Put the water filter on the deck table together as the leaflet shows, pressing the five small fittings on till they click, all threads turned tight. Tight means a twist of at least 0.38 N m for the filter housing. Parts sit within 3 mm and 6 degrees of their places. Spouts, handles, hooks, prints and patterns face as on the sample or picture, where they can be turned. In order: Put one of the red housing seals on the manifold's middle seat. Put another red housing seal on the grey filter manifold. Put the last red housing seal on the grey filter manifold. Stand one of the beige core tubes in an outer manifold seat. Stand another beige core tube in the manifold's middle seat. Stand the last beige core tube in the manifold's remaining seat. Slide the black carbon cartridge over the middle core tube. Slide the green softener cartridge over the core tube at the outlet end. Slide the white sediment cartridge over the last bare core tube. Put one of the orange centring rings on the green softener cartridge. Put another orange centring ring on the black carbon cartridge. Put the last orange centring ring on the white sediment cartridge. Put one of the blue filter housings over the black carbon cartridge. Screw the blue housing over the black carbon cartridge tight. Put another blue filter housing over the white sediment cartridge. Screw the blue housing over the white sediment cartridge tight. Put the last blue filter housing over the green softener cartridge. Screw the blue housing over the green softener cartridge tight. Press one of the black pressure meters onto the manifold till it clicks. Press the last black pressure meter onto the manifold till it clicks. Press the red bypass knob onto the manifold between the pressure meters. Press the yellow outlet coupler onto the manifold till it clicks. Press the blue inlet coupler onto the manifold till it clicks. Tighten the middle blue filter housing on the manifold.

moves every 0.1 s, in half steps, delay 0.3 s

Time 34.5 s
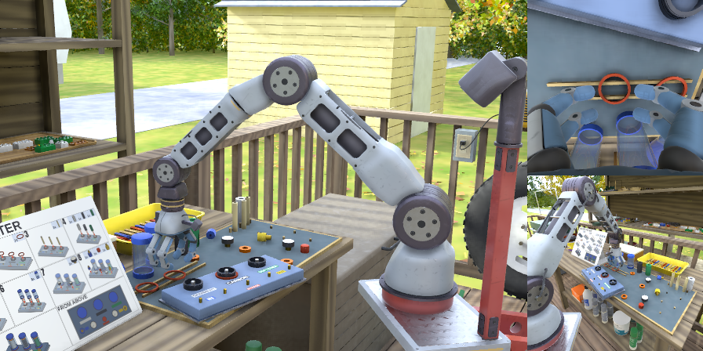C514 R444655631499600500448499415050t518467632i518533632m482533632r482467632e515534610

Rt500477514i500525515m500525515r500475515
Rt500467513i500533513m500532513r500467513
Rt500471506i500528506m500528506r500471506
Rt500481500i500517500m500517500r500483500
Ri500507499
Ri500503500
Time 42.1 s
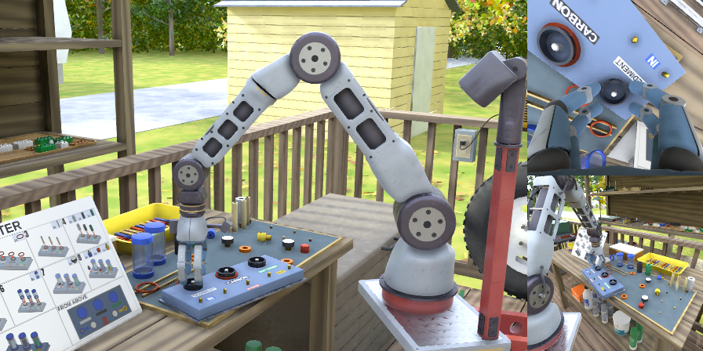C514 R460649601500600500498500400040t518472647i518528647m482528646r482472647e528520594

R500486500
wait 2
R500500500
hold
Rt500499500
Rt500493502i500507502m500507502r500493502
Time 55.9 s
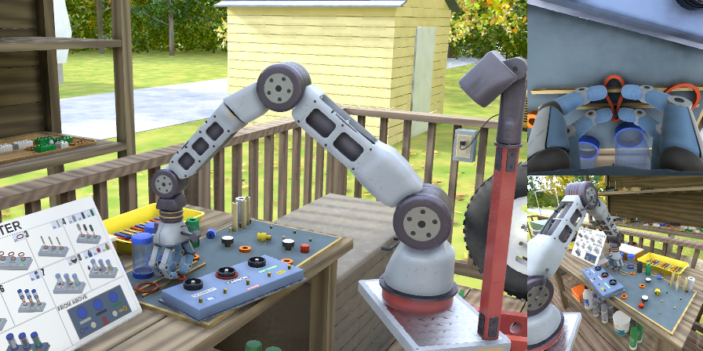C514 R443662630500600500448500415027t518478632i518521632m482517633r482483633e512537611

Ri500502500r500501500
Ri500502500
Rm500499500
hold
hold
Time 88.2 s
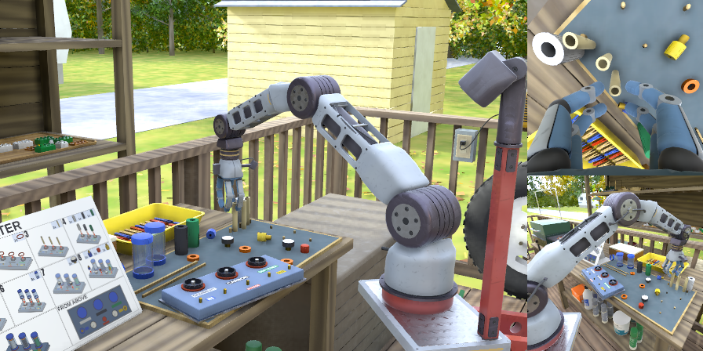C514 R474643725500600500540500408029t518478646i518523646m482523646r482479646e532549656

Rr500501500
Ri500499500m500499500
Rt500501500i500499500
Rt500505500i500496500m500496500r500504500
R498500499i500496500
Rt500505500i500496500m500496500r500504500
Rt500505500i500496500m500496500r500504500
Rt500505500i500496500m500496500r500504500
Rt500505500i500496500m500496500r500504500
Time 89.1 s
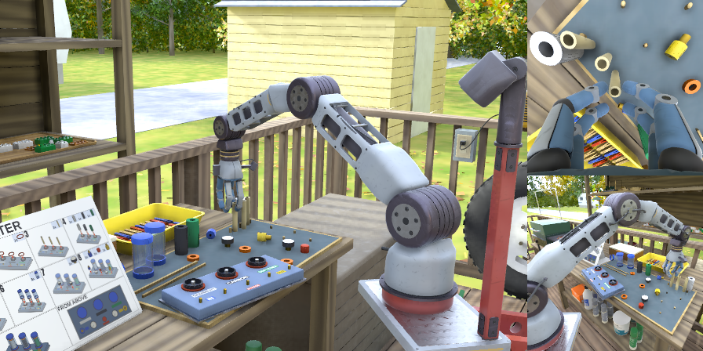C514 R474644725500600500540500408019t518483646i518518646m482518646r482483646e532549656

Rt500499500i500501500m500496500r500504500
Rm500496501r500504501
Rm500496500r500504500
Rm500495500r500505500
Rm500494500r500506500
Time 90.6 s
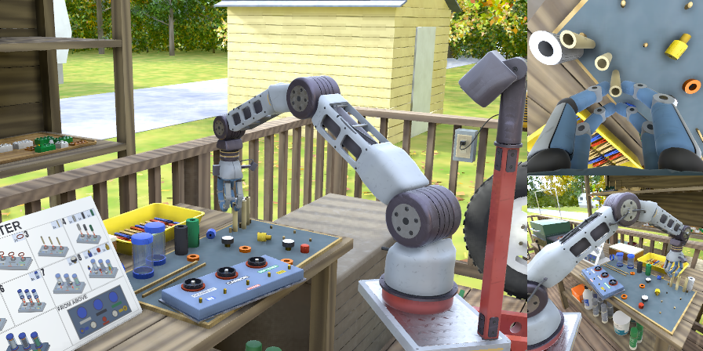C514 R474644724500600500540500408011t518487646i518515646m482507646r482495647e532549656

Ri500470483m500469480r500531479
Rt500521489i500469483r500532479
Rm500469480
hold
hold
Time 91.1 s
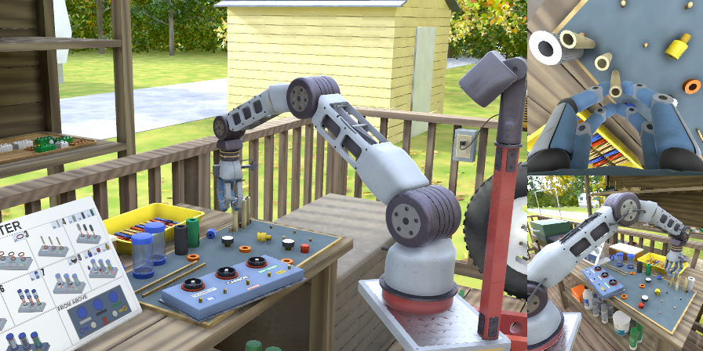C514 R474644724500600500540500408009t518489645i518513645m482506646r482496646e532549656

R500482492
R498466480
R493460454
R487470425
R485474399
R482482388
R482486382498500499500
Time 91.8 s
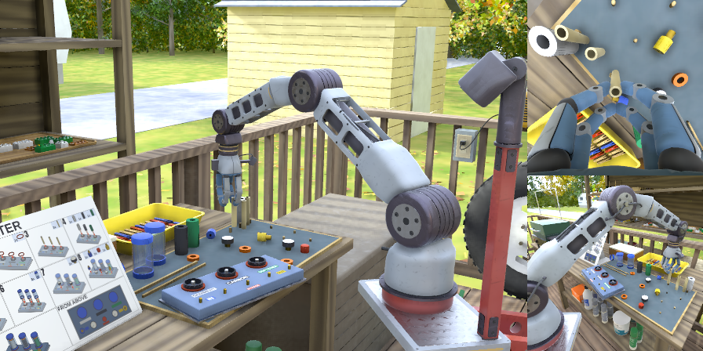C514 R473638718500600500540500408009t518489645i518513645m482506646r482496646e533544653

R482490380
R484492380
R482492382
R482494382
R482494380
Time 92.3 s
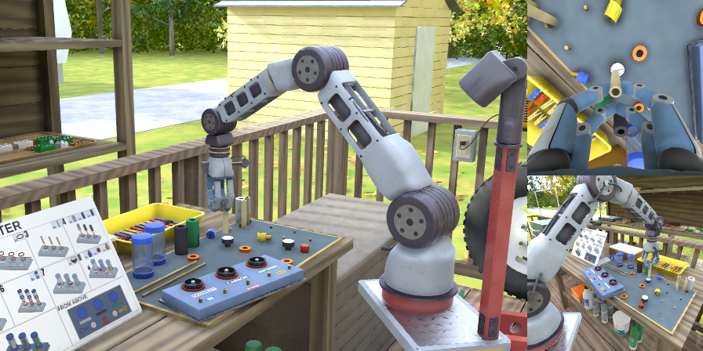C514 R468633687500600500540500408009t518489645i518513645m482506646r482496646e534529635

R482492380
R482492382
R482494382
R482494382
R482492380
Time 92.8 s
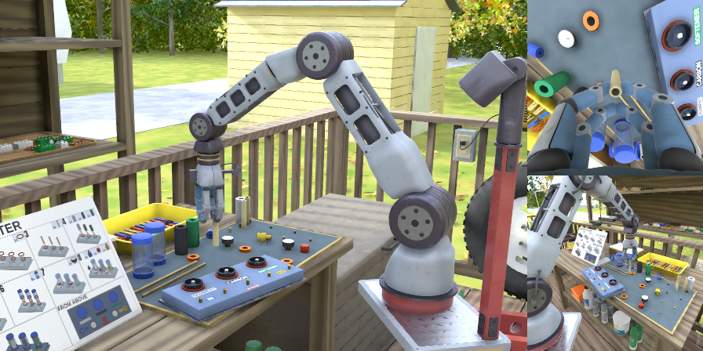C514 R464632655500600500540500408009t518489645i518513645m482506646r482496646e535520619

R484492380
R484494380
R483494384
R484494395
R487498412
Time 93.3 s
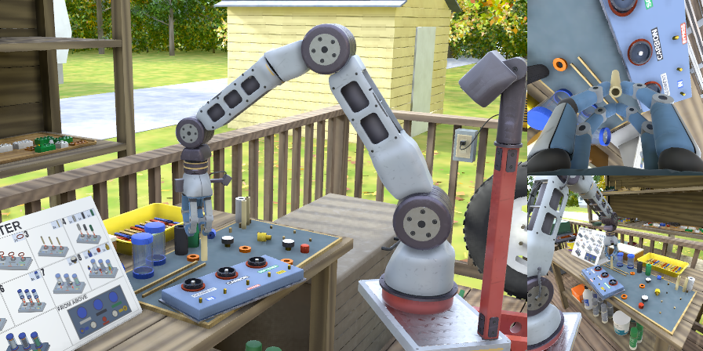C514 R459630624500600500540500408009t518489645i518513645m482506646r482496646e536516604

R491502441
R495508467
R497508489
R499506498
hold
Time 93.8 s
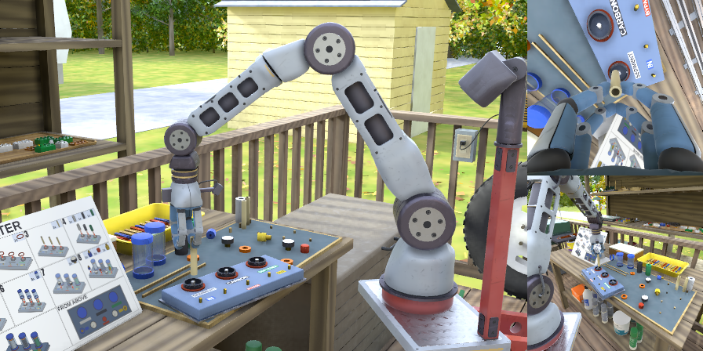C514 R456629601500600500540500408009t518489645i518513645m482506646r482496646e535515593

hold
R500500500499500502500
hold
hold
hold
R501502498
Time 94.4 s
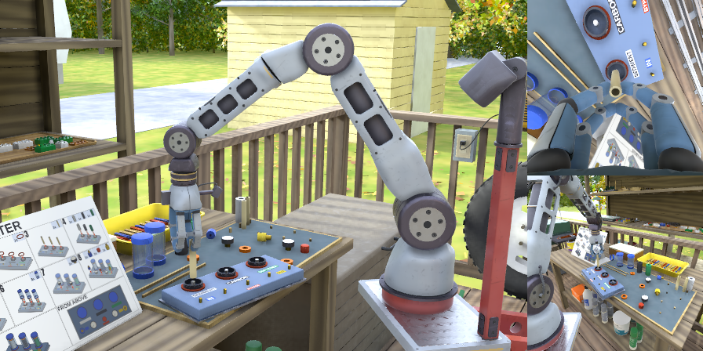C514 R455630600500600500540500408009t518489645i518513645m482506646r482496646e534515593

R499506496
R499508496
R499508498
R500510500
R500510500
R500510500
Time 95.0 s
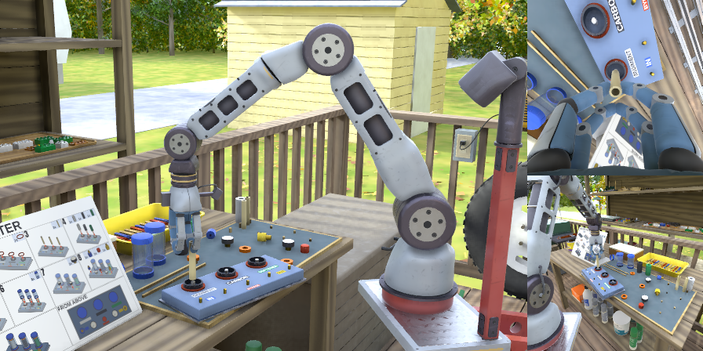C514 R455631600500600500540500408009t518489645i518513645m482506646r482496646e534516593

R500508500
R500510500
hold
hold
hold
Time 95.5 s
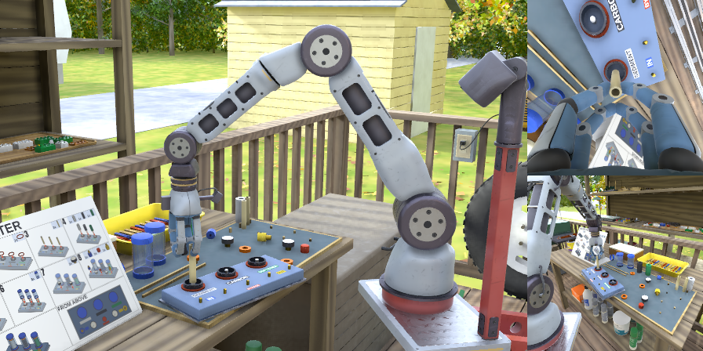C514 R455633600500600500540500408009t518489645i518513645m482506646r482496646e533516593

R500508500t500524486i500465479m500464475r500536474
R500514500t500525486i500464478m500463474r500537473
R500518500t500525485i500463477m500463473
R500520500r500537472
R500522500t500525486
R501524498i500464478
R502524499
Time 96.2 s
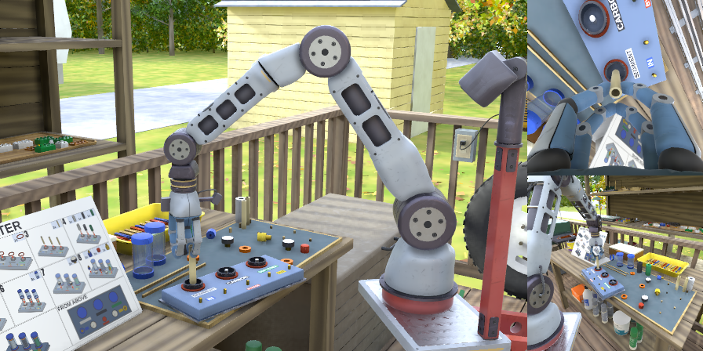C514 R455634600500600500540500408008t518489645i518513645m482505646r482496646e532517593

hold
hold
hold
R502522501t500529482i500459473m500458467r500541466
R502524501t500530481i500458471m500457465r500542464
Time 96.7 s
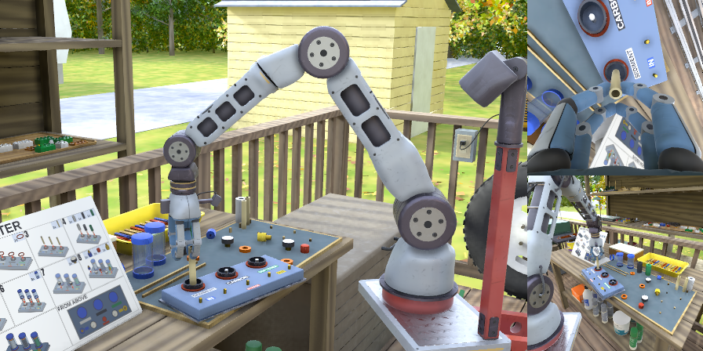C514 R455635600500600500540500408008t518489645i518513644m482505646r482496646e532517593

R502528501i500457471r500543464
R502530499
R502532499
R502530499
R502528501
hold
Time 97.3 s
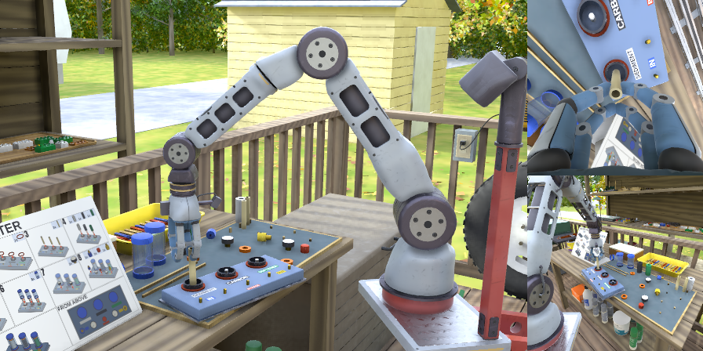C514 R455637600500600500540500408008t518490644i518513644m482505645r482496646e531518593

hold
R502512499t500523487i500466481m500465476r500535475
R502502499t500508497i500487496m500487494r500513494
R502502501t500500499i500499500m500500501r500500501
Rt500500499i500501500m500501500r500499500
Rt500500499
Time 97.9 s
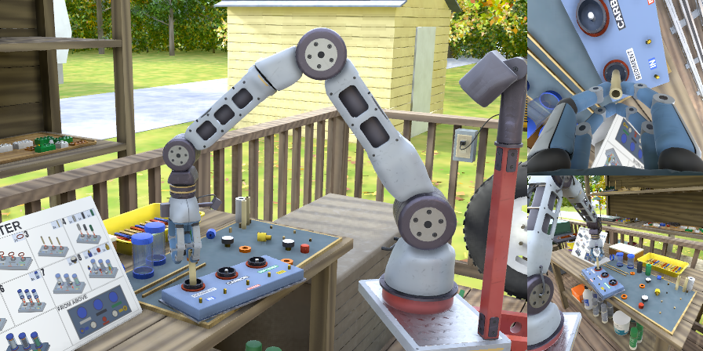C514 R455637599500600500540500408008t518489644i518513644m482505645r482496646e530518593

Rm500500499r500500499
Rt500498500i500502500m500502499r500498499
Rt500492501i500507500m500508499r500492499
Rt500488502i500511501m500512500r500488500
R500500500t500491502i500508502m500511501r500487501
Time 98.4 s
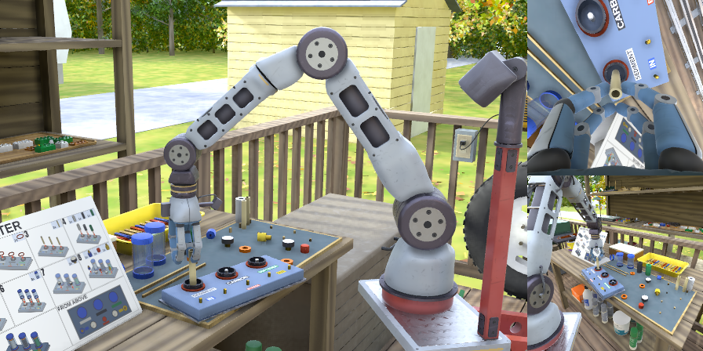C514 R455637600500600500540500408013t518487644i518516645m482508646r482493647e531518593

R500496500t500497501i500503501m500508501
R500478500t500501501
R501458504t500501500i500499500m500504500r500496500
R506444529
R511446560i500499500
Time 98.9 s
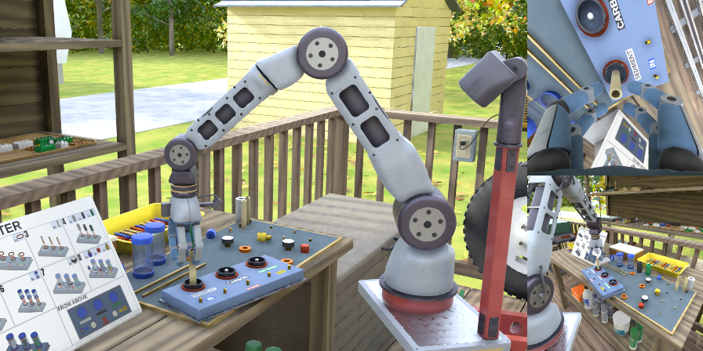C514 R455637600500600500540500408033t518476646i518525646m482519646r482481647e531517593

R519468589
R522494607
R523508616
R523508618
R521508617
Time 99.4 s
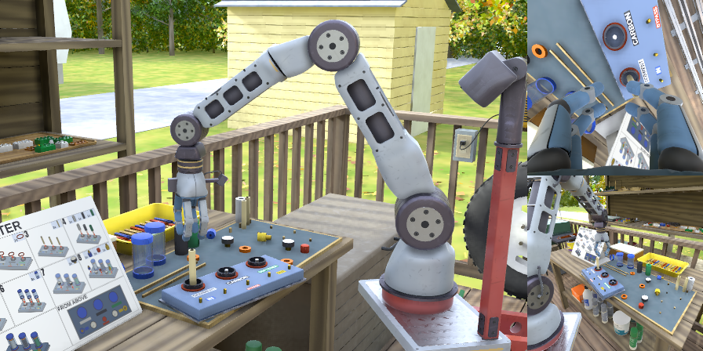C514 R458626614499600500540500408031t518477646i518524646m482523646r482477647e538514597

R521508617
R523508616
R523506616
R523506618
R523508618
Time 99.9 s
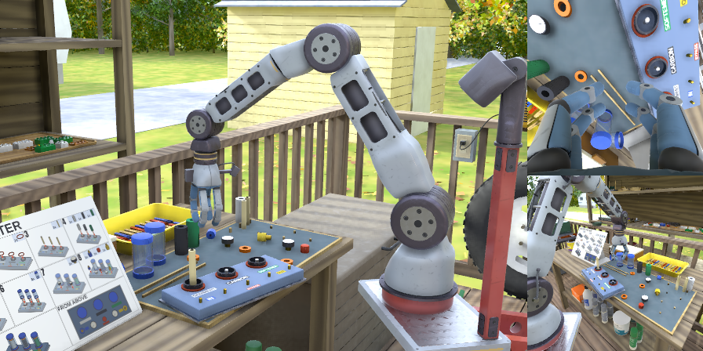C514 R464628645500600499540499408031t518477646i518524646m482523646r482477647e538516610

R523508616
R521508615502500499500
R523506616
R523506618
R523508616
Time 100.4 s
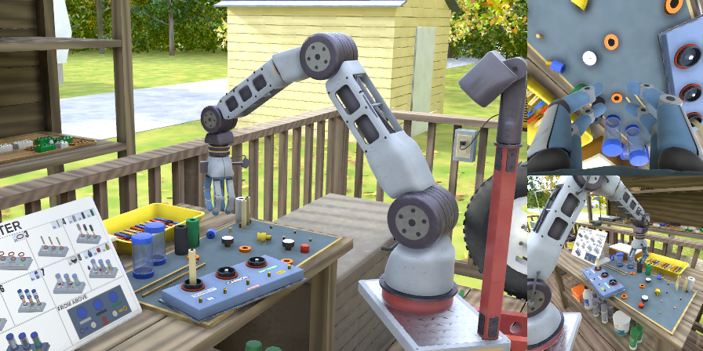C514 R470630676500600499540499408031t518477646i518524646m482523646r482477647e538521625

R521508615
R523506616
R522508613
R519508602
R516506584
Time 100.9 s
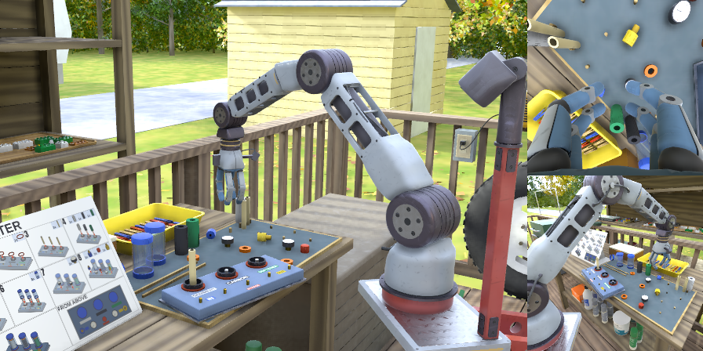C514 R476631707500600500540499408031t518477646i518524646m482523646r482477647e537531642

R514502558
R508502536
R503500518
R500502508
hold
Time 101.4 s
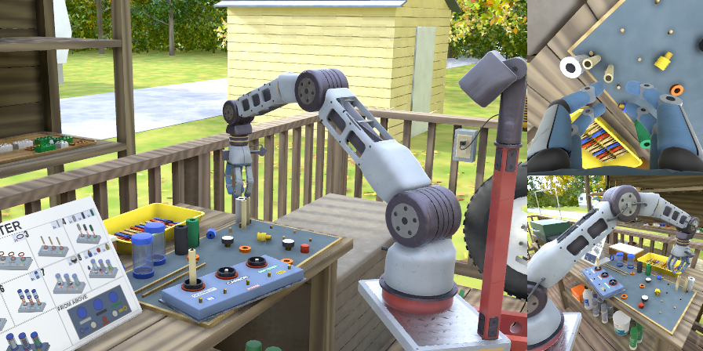C514 R481633729500600500540500408031t518477646i518524646m482523646r482477647e537544656

hold
hold
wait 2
R500512500500494500500
R500526500500490500500
R500540500500490500500
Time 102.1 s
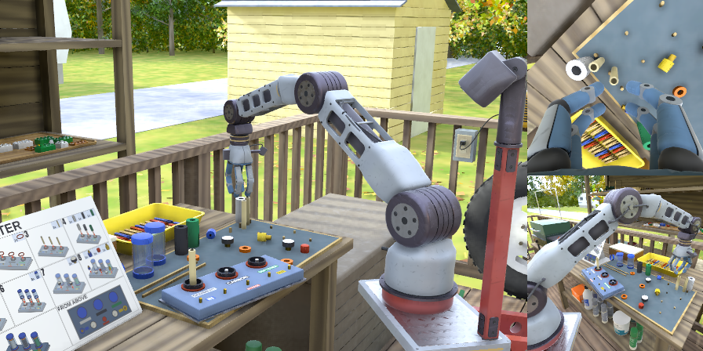C514 R481633731500600500540500408031t518477646i518524646m482523646r482477647e537546658

R500542500500494500500t500501500i500499500m500499500r500502500
R500538500500496500500r500501500
R500528500t500507498i500489497m500489497r500512497
Rt500501500i500499500m500499500r500501500
R498504499m500499500r500501500
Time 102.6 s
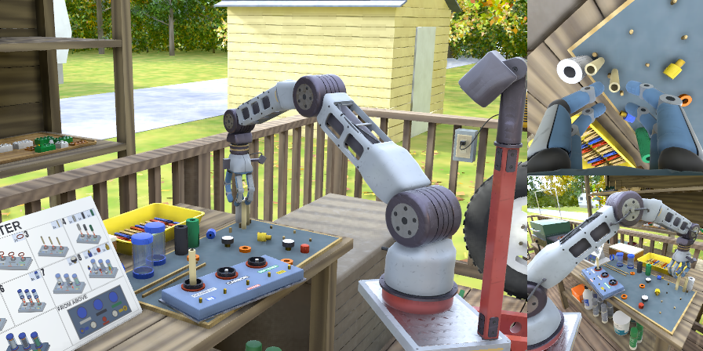C514 R481640731500600500545500411030t518477646i518523646m482523646r482477647e536548659

Rt500508498i500489497m500489497r500512496
R500500500t500500501i500501501m500500501r500499501
Rt500503499i500495499m500495499r500505499
Rt500495501i500506502m500506502r500493502
Rt500500501i500501501m500501501r500499501
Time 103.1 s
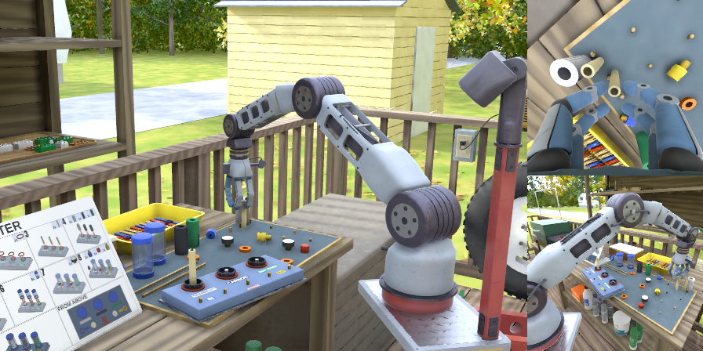C514 R481644731500600500546500411016t518484645i518516645m482515645r482486645e535549660

Rt500502501i500498501m500498501r500502501
hold
Rt500505500i500496500m500496500r500504500
Rt500505500i500496500m500496500r500505500
Ri500495500m500496500
Rt500499500i500501500m500496500r500505500
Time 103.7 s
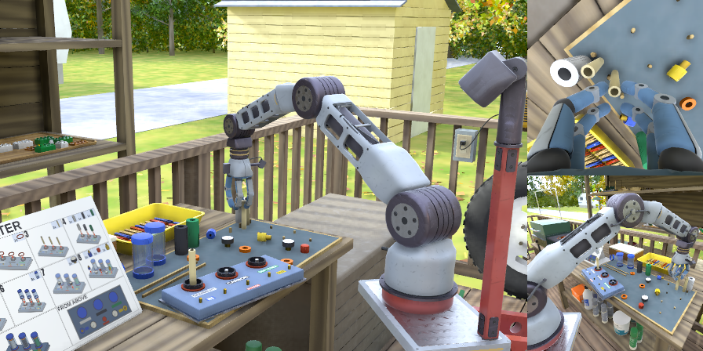C514 R481644731500600500546500411016t518484646i518516646m482515646r482486646e535549660

Ri500500499m500495500r500505500
Rr500505500
Rm500495500r500504500
Rt500504499i500496499m500497499r500504499
Rt500509497i500488496m500489495r500511495
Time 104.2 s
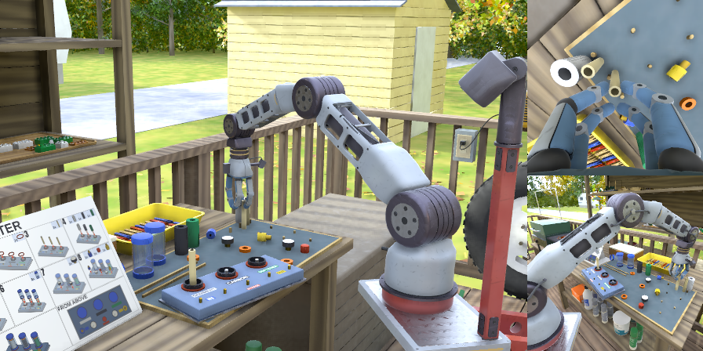C514 R481644731500600500546500411014t518486647i518515647m482510646r482491647e535549660

Rt500514494i500481492m500483490r500518490
Rt500514494i500480491m500481490r500519489
hold
hold
hold
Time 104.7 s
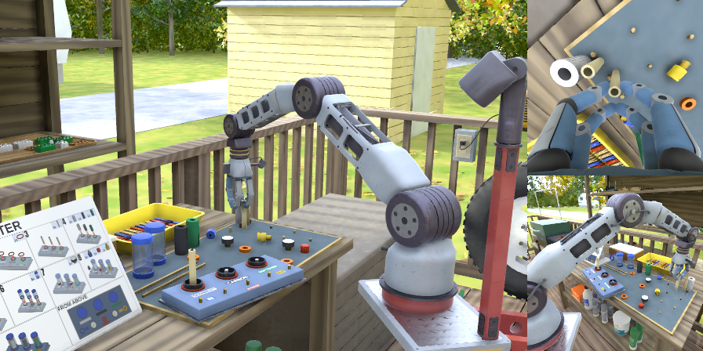C514 R481644731500600500546500411010t518487646i518513646m482506646r482495646e535549660

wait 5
Rt500520490i500472485m500474484r500526483
Rt500522488i500468482m500470481r500530480
Rt501523488m500470480
Rr500530480
hold
hold
R498484493
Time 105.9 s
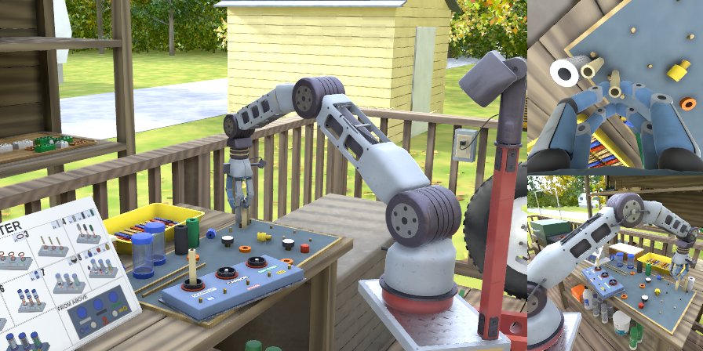C514 R481644731500600500546500411009t518488646i518513646m482505645r482496646e535549660

R498468480
R496466451
R497476422
R493482398
R493488387
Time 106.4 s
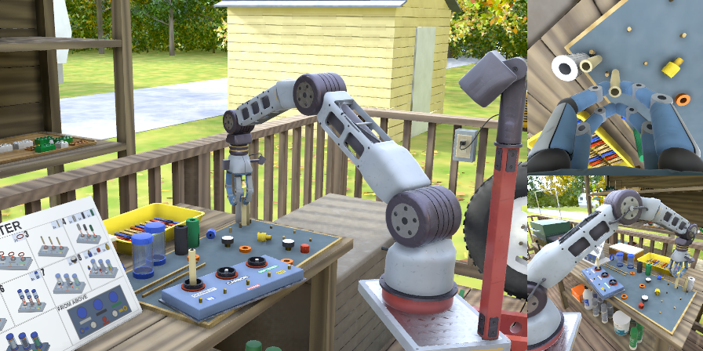C514 R481639728500600500546500411009t519488646i518513646m482505645r482496646e536547658

R492490381
R495488379
R493490379
R492490381
R492490381
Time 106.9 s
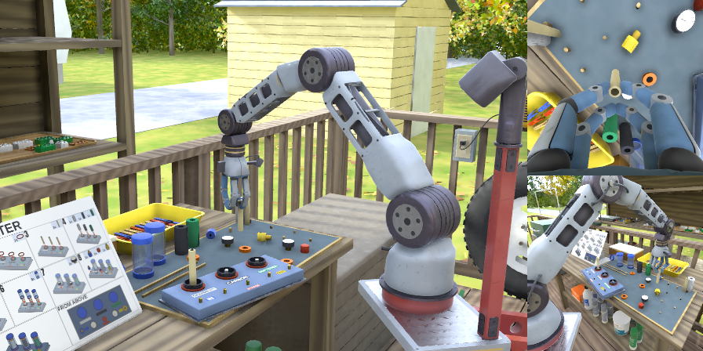C514 R479636699500600501546500411009t519488646i518513646m482505645r482496646e538530642

R492488381t499522489i501468482
R493490379
R492490381i501468482
R492490381i501468482
R492490381i501468482
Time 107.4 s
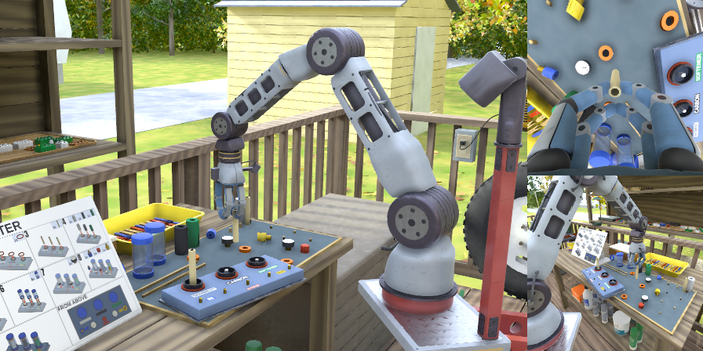C514 R477633671500600501546501411009t519488646i518513646m482505645r482496646e541518623

R495490379i501468482
R494490383i501468482
R494492396i501468482
R493494412i501468482
R495500440i501468482
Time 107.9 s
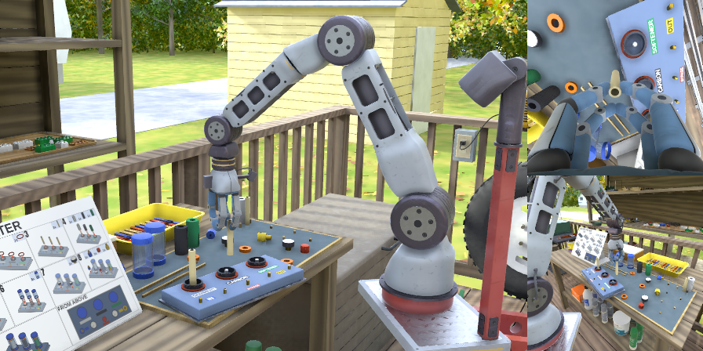C514 R475630635500600501546501411009t518488646i518513646m482505645r482496646e545511607

R497506468i501468482
R500508487i501468482
R501506496i501468482
R500502500498500499500i501468482
Ri501468482
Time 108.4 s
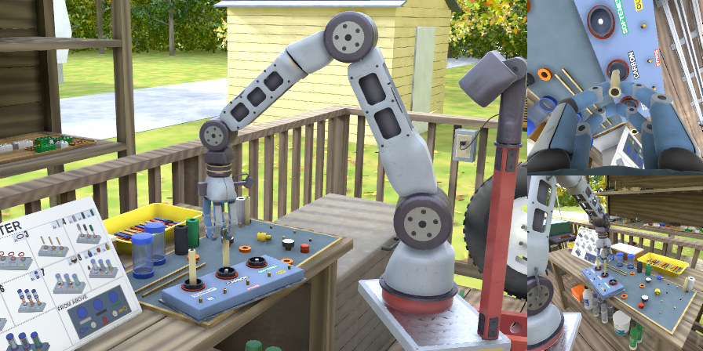C514 R474630619500600501546501411009t518488646i518513646m482505645r482496646e547509599

R500500500i501468482
Ri501468481
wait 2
R500500500499500502500
R502502499501500502500
R503504497501500502500
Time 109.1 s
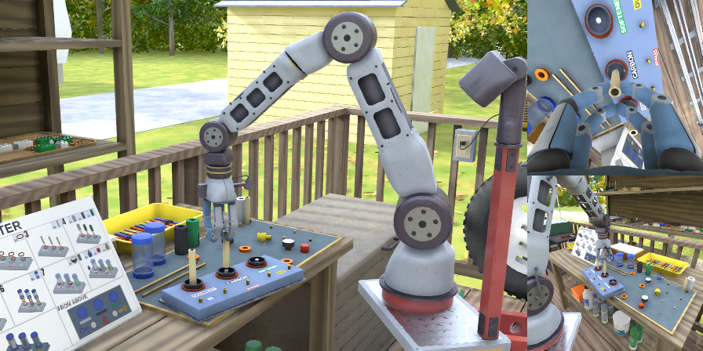C514 R474630618500600500546500411009t518488646i518513646m482505645r482496646e546509599

R501506496501500502500
R501508496501500502500
R501510498
R500512500
R500512500
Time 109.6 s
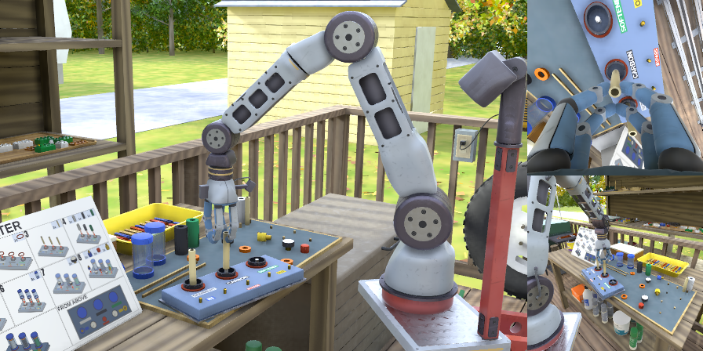C514 R475631618498600501546501411009t518488646i518513646m482505645r482496646e547509599

R500510500
hold
R500500500
hold
hold
